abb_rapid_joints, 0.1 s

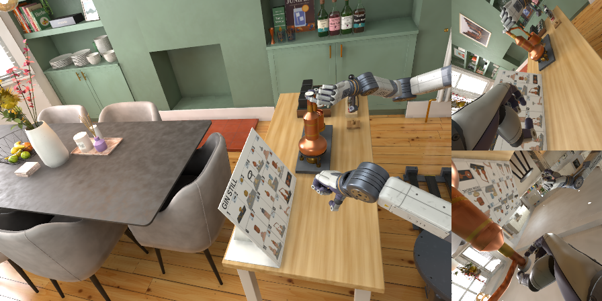R joints 48 36 -41 115 18 -29 -56, 654 -86 337, 99 -2 17, 2 100 2, 20, tips 15 22 124, 15 71 126, 7 45 63, -10 43 56, -22 42 51. L joints 73 71 -62 97 106 -58 -51, 583 325 211, 35 0 -94, -39 91 -15, 16, tips 17 -25 106, 17 -68 107, 6 -43 74, -10 -40 66, -21 -39 60. Torso joints 564. Base. Camera 542 976 899, 36 -74 -58, -93 -29 -21
T_ROB_R: MoveAbsJ [47.7,35.8,-41.0,114.6,18.3,-28.9,-55.9], vmax, fine, tool0;
T_ROB_R: g_MoveTo 20.5;
T_ROB_R: Set_thumb [14.9,22.5,123.9];
T_ROB_R: Set_index [15.2,71.0,125.6];
T_ROB_R: Set_middle [6.5,44.9,62.8];
T_ROB_R: Set_ring [-10.1,43.4,55.7];
T_ROB_R: Set_little [-21.9,41.6,51.2];
T_ROB_L: MoveAbsJ [72.7,70.7,-61.5,97.3,105.8,-57.9,-51.0], vmax, fine, tool0;
T_ROB_L: g_MoveTo 15.8;
T_ROB_L: Set_thumb [16.9,-24.9,106.4];
T_ROB_L: Set_index [17.4,-68.2,107.4];
T_ROB_L: Set_middle [6.2,-43.2,73.8];
T_ROB_L: Set_ring [-9.8,-40.2,66.1];
T_ROB_L: Set_little [-21.3,-39.3,59.9];
Set_torso [564.0];
Set_base [0.0,0.0,0.0];

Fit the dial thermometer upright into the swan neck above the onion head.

T_ROB_R: g_MoveTo 29.3;
T_ROB_R: Set_thumb [15.0,16.4,123.9];
T_ROB_R: Set_index [15.2,77.9,125.7];
T_ROB_R: Set_middle [6.5,43.9,69.8];
T_ROB_R: Set_ring [-10.1,39.4,59.7];
T_ROB_R: Set_little [-21.9,40.6,55.2];
T_ROB_L: g_MoveTo 16.1;
T_ROB_L: Set_thumb [16.8,-24.9,106.4];
T_ROB_L: Set_index [17.4,-68.1,107.5];
T_ROB_L: Set_middle [6.2,-43.2,73.9];
T_ROB_L: Set_ring [-9.8,-40.3,66.2];
T_ROB_L: Set_little [-21.2,-39.5,59.5];
Set_base [0.0,0.1,0.0];
